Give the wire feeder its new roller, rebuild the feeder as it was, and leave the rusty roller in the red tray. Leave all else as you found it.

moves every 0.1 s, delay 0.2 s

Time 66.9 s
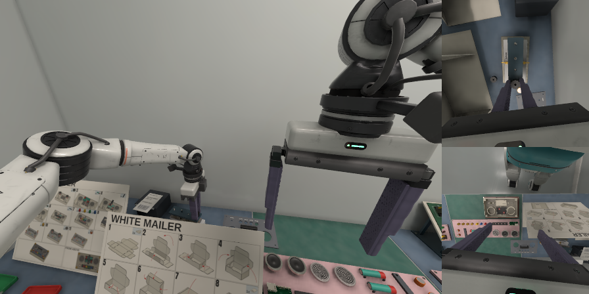C523 R535553295500600500404500530128e596498253 L473619367500600500497500600024e423528316

L500500500500493500500
L500500500500521500500
L500500500500542500500
L500500500500551500500
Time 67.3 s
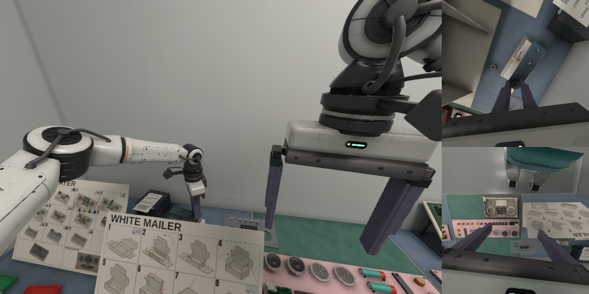C523 R535553295500600500404500530128e596498253 L473619367500600500467500594030e423528316

L500500500500553500500
L500500500500553500500
L500500500500553500500e499501500
L500501500500553500500
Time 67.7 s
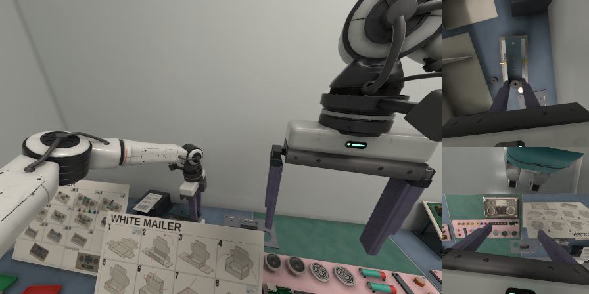C523 R535553295500600500404500530128e596498253 L473619367500600500542500591032e422530316

L500500501500553500500
L500500500500553500500
L500500500500553500500
L500500500500553500500
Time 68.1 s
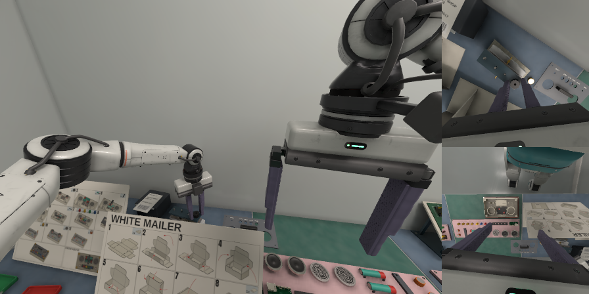C523 R535553295500600500404500530128e596498253 L473619367500600500595500532032e421532317

L500500500500552500500
L499500500500552500500
L500500500500553500500
L500500500500553500500e500501500
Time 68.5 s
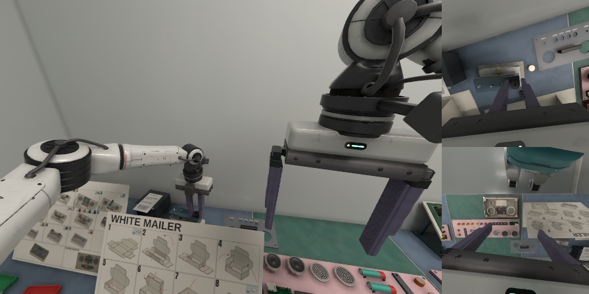C523 R535553295500600500404500530128e596498253 L473619367500600500589500454032e420534317

L500500500500553500500
L501500500500553499500
L500500500500553500500
L499500500500553500500
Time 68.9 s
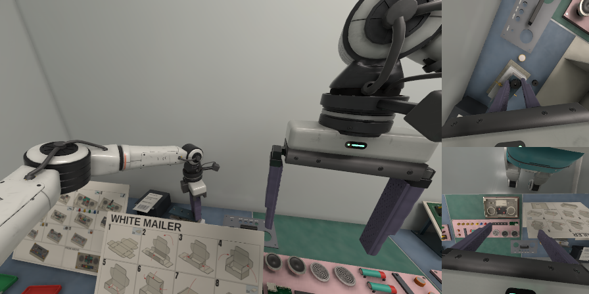C523 R535553295500600500404500530128e596498253 L473619367500600500527500404032e420535317

L500500500500553500500
L500501500500553500500e500500500
L500500500500553500500
L500499500500553500500
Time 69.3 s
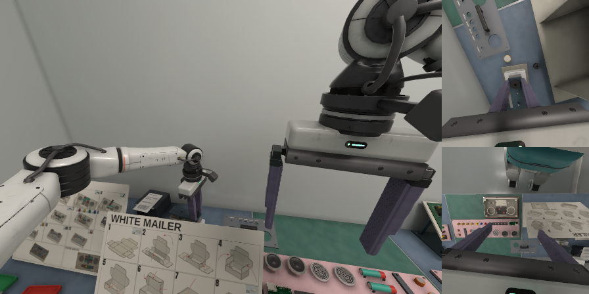C523 R535553295500600500404500530128e596498253 L473619367500600500449500414032e419537317

L500500500500552500500
L500500500500552500500
L500500500500553500500
L500501500500553501500
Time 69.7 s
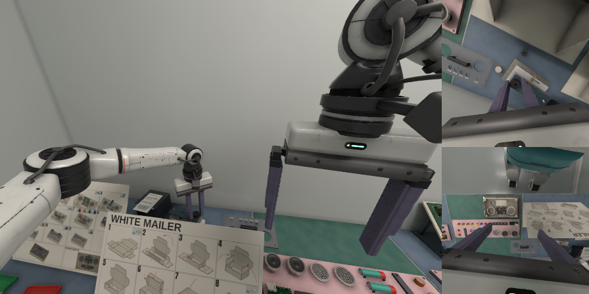C523 R535553295500600500404500530128e596498253 L473619367500600500403500477032e419538317

L500500500500549501468e500499499
L500500500500531500500
hold
hold
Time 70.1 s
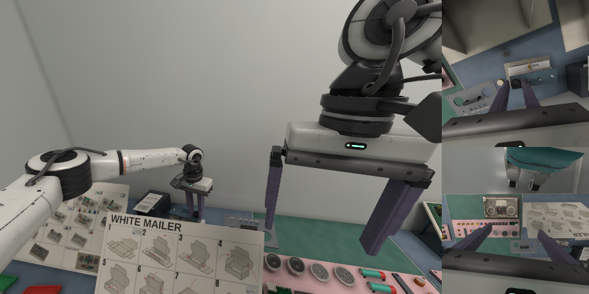C523 R535553295500600500404500530128e596498253 L473619367500600500413500549032e419539317

hold
hold
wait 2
L501500500500478500500
L501500500500455500500
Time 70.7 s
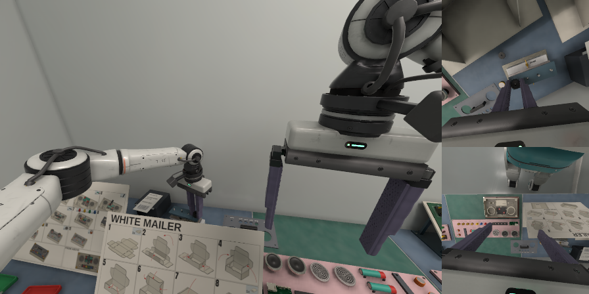C523 R535553295500600500404500530128e596498253 L473619367500600500415500552025e419539317

L500500500500448500500
L500500500500447500500
L500500500500447500500e501496500
L501500500500447500500
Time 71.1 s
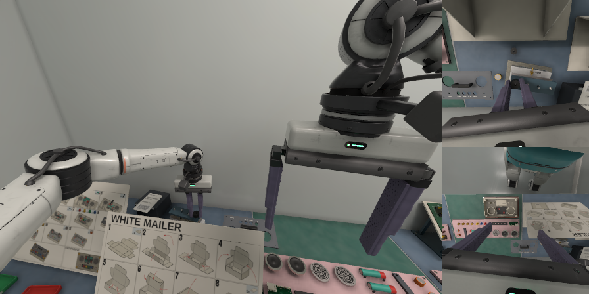C523 R535553295500600500404500530128e596498253 L473619367500600500402500481025e419538317

L501500500500447500500
L501500500500447500500
L500500500500447500500e501496500
L500500500500447500500
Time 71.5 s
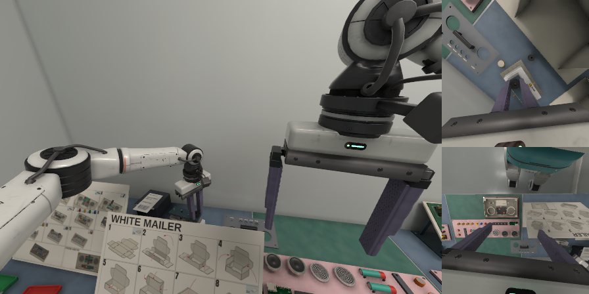C523 R535553295500600500404500529128e596498253 L473619367500600500446500416025e420537317

L501500500500447500500
L501500500500447500500
L501500500500447500500e501494499
L501500500500447500500
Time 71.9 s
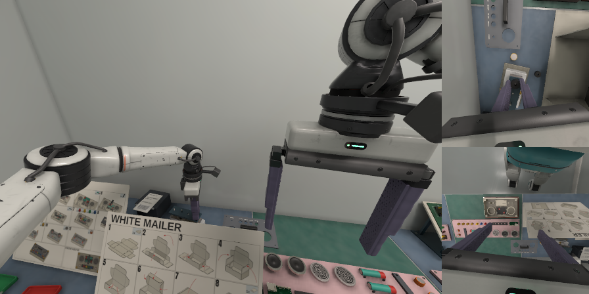C523 R535553295500600500404500530128e596498253 L473619367500600500524500403025e420536317

L501500500500447500500
L501500500500448500500
L500500500500448500500
L500500500500447500500
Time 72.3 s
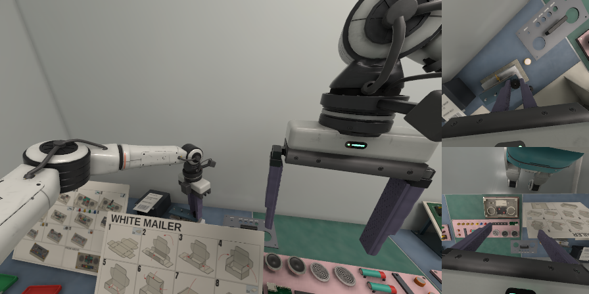C523 R535553295500600500404500530128e596498253 L473619367500600500587500450025e420534317

L501500500500447500500
L501500500500447500500e502493499
L501500500500447500500
L501500500500447500500
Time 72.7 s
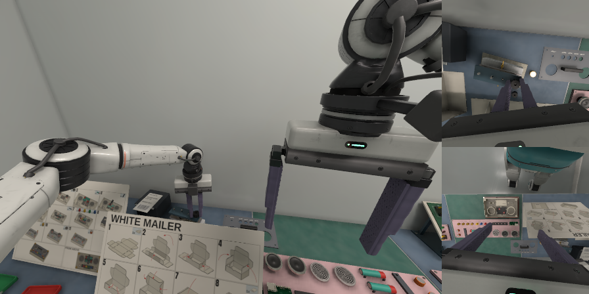C523 R535553295500600500404500530128e596498253 L473619367500600500596500528025e421532317

L500500500500447500500
L500500500500447500500
L501500500500447500500
L501500500500447500500e505493500
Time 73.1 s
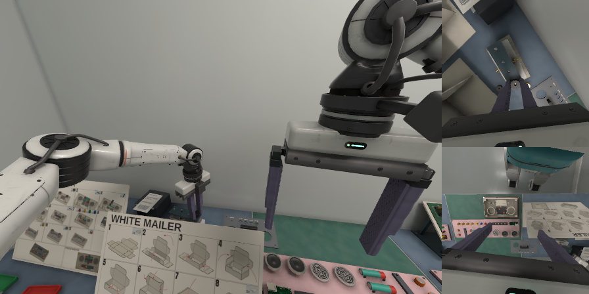C523 R535553295500600500404500530128e596498253 L473619367500600500546500589025e422530316

L501500500500447500500
L501500500500451500510
L500500500500470500507
L500500500500493500500
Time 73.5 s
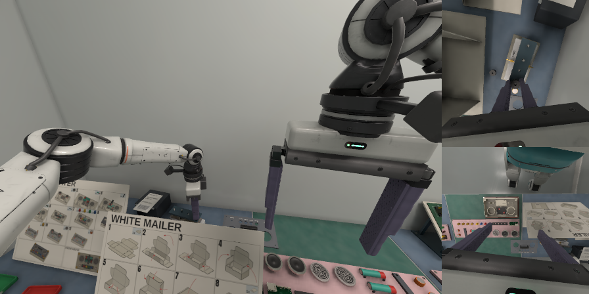C523 R535553295500600500404500530128e596498253 L473619367500600500469500595025e423528316

L501500500500520500500
L500500500500542500500
L499500500500551500500
L499500500500553500500
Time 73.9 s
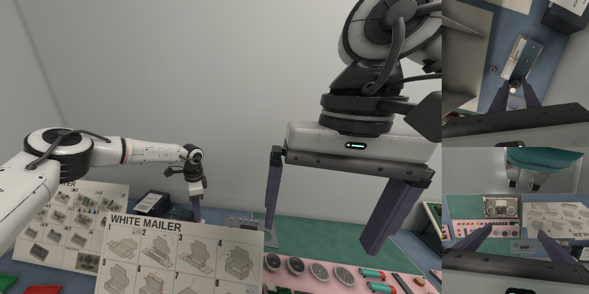C523 R535553295500600500404500530128e596498253 L473619367500600500492500600032e423529316

L500500500500553500500
L500500500500553500500e499502500
L500500500500553500500
L500500501500553500500
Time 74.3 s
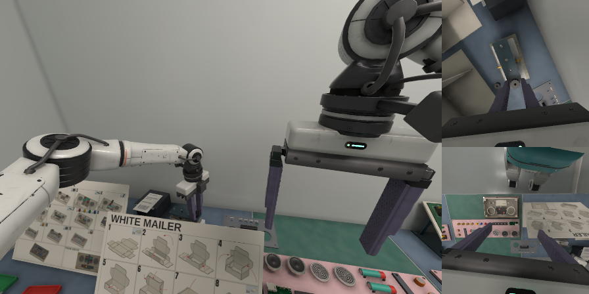C523 R535553295500600500404500530128e596498253 L473619367500600500567500574032e422531316

L500501500500553500500
L500500500500553500500
L500500500500552500500
L500500501500552500500
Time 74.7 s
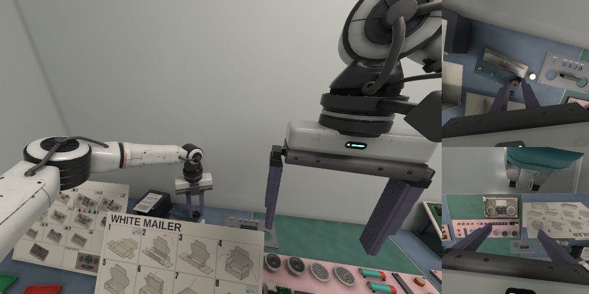C523 R535553295500600500404500530128e596498253 L473619367500600500600500502032e421533317

L499500500500553500500e499501500
L500500500500553500500
L500500500500553500500
L500500500500553500500
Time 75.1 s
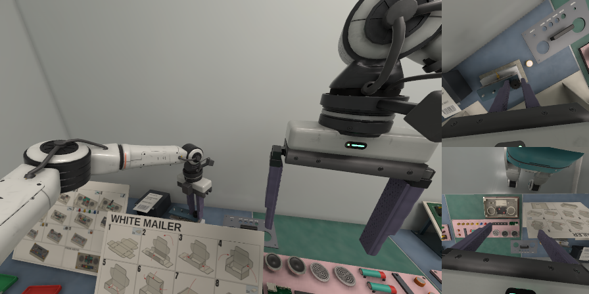C523 R535553295500600500404500530128e596498253 L473619367500600500571500430032e420534317

L500500500500553499500
L500500500500552500500
L500500500500552500500
L500500499500553500500e501500501
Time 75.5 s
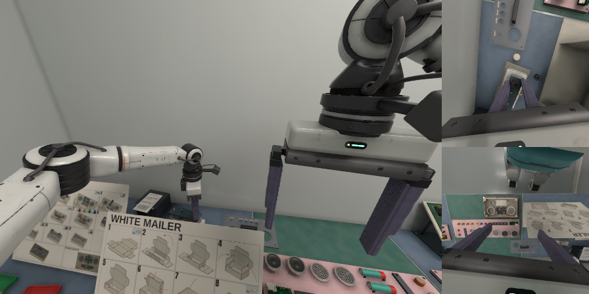C523 R535553295500600500404500530128e596498253 L473619368500600500499500400032e419536317

L500500500500553500500
L501500500500553500500
L500501500500553500500
L499500500500553500500
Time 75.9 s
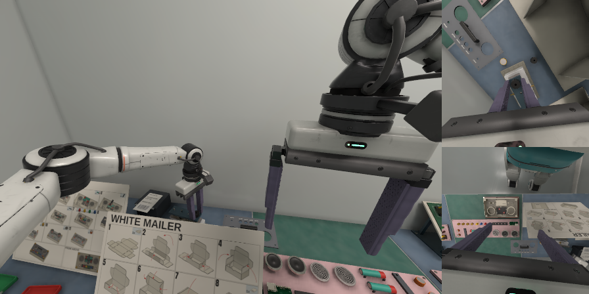C523 R535553295500600500404500530128e596498253 L473619367500600500427500432032e419537317

L499500500500552501500
L500500500500552500500
L501500500500553500500e502499501
L500500500500549500468
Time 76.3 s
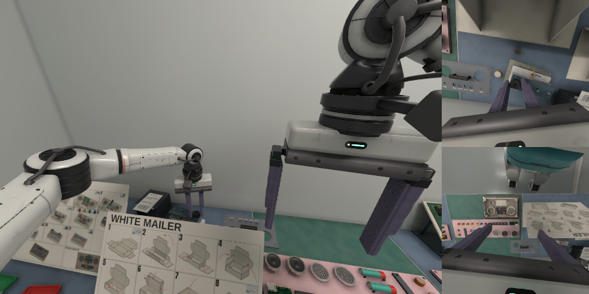C523 R535553295500600500404500530128e596498253 L473619367500600500400500506032e419539317

L500499500500530500500
L499500500500510500500
hold
hold
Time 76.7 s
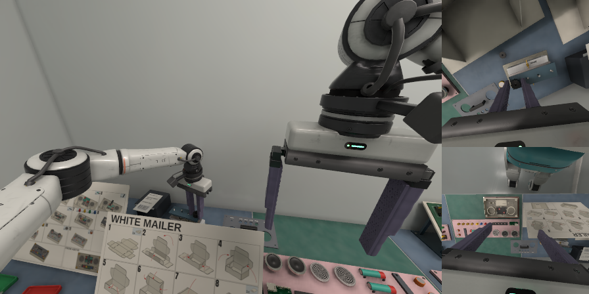C523 R535553295500600500404500530128e596498253 L473619367500600500414500551025e419539317

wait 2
L501500500500478500500
L501499500500456500500
L500498500500449500500
L500498500500448500500
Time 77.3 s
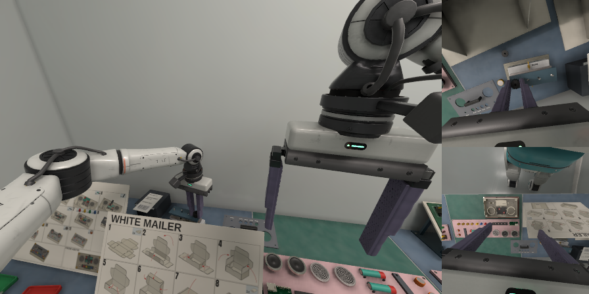C523 R535553295500600500404500530128e596498253 L473619367500600500402500520025e419538317

L500497500500447500500
L501497500500447500500e502494500
L501497500500448500500
L501497500500448500500
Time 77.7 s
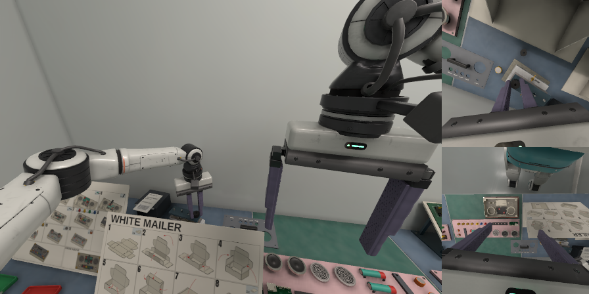C523 R535553295500600500404500530128e596498253 L473619367500600500418500443025e419537316

L501497500500448500500
L500497500500448500500
L500497500500447500500e502493500
L501497500500447500500
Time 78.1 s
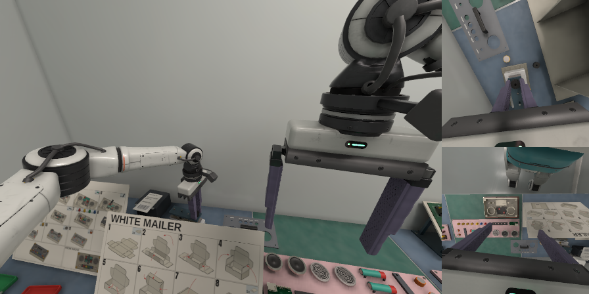C523 R535553295500600500404500530128e596498253 L473619367500600500482500402025e419536316

L501497500500448500500
L501497500500448500500
L501497500500447500500
L501497500500447500500
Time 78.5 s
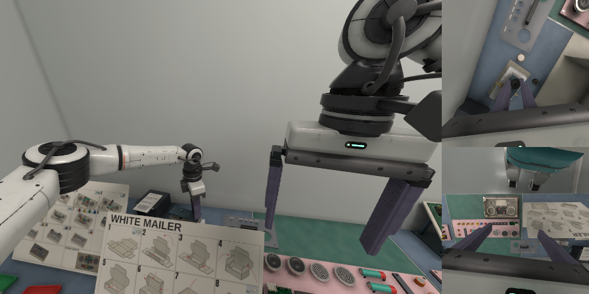C523 R535553295500600500404500530128e596498253 L473619367500600500559500419025e420534316

L500497500500448500500
L500497500500448500500e503493500
L501497500500448500500
L501497500500448500500
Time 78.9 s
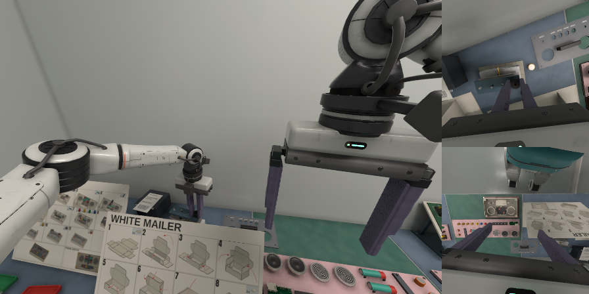C523 R535553295500600500404500530128e596498253 L473619367500600500599500486025e421533316

L501497500500447500500
L501497500500447500500
L500497500500448500500
L500497500500448500500e502492499
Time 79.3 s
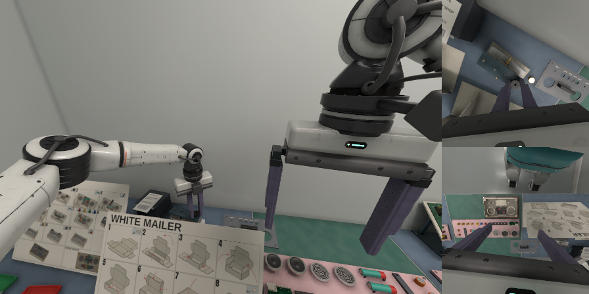C523 R535553295500600500404500530128e596498253 L473619367500600500579500561025e421531316

L501497500500448500500
L501497500500447500500
L501497500500447500500
L500499500500452500500
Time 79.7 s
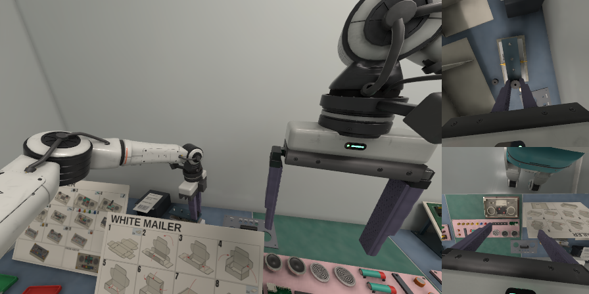C523 R535553295500600500404500530128e596498253 L473618367500600500511500599025e422529316

L498502499500470500500
L499501499
hold
hold
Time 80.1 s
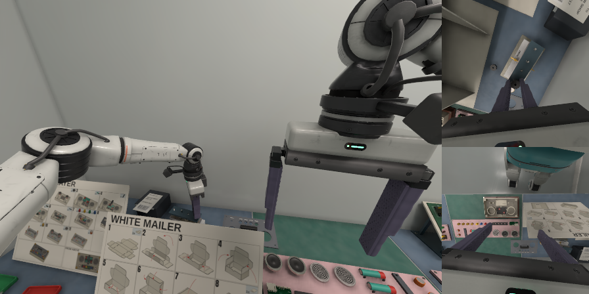C523 R535553295500600500404500530128e596498253 L473618367500600500465500594025e423528316

L500492499500501500500
L502484497500504500500
L507483487500511500500
L513489475499518501500
L519498466499525501500e498490496
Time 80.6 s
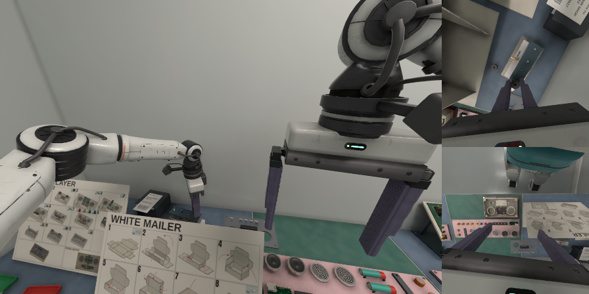C523 R535553295500600500404500530128e596498253 L474614366500600501470500595025e421525315

L521508461500529500500e500494498
L519523465500530500500
L514536474499530500500
L508546485499531500500
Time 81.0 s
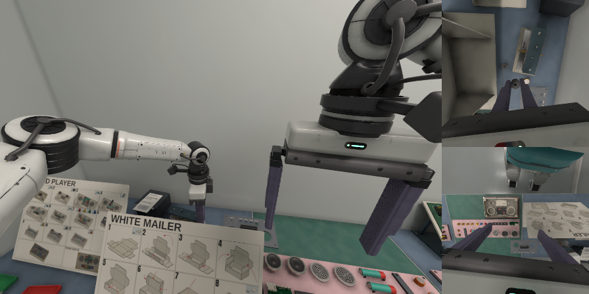C523 R535553295500600500404500530128e596498253 L482614351500600501509499600025e421523315

L504550493500530499500
L502546497500526499500
L500538500500520499500
L500525500500511500500
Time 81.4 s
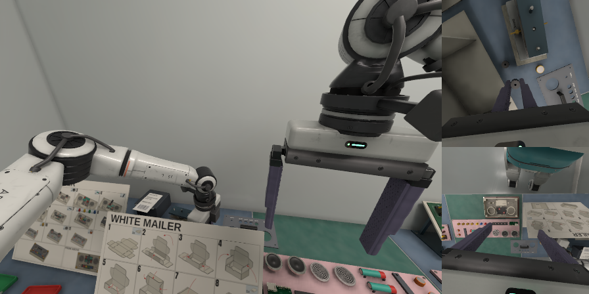C523 R535553295500600500404500530128e596498253 L485635345500600500552500585025e425534318

L500514500501503500513
L500506500
hold
hold
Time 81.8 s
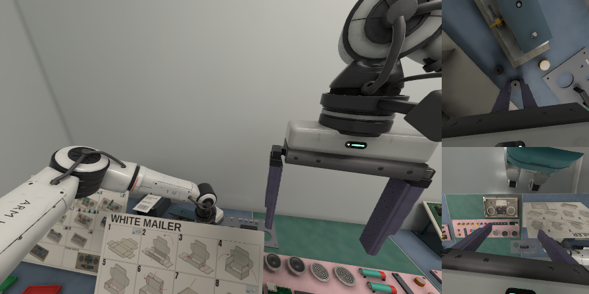C523 R535553295500600500404500530128e596498253 L485644345500600500564500577025e426538318

hold
hold
hold
hold
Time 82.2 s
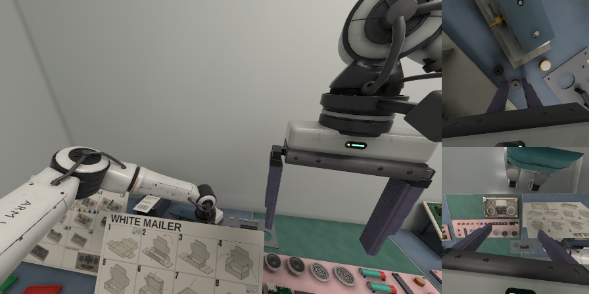C523 R535553295500600500404500530128e596498253 L485645345500600500564500577038e426539318

hold
L500490501500500500518
L500478501500499500500
L499464501500496500500e492477496
L497454502499493500500
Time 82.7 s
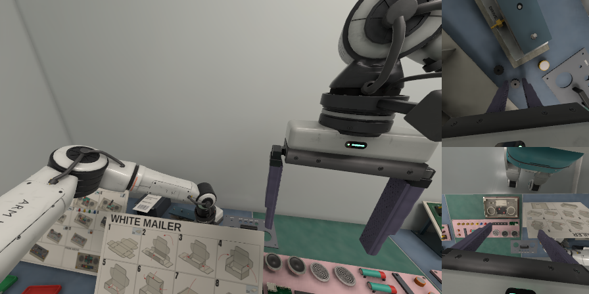C523 R535553295500600500404500530128e596498253 L485640345500600501563500578046e425536318

L494450506499491500500
L490451511500491500500
L483456518500491500500
L475464526499491501500
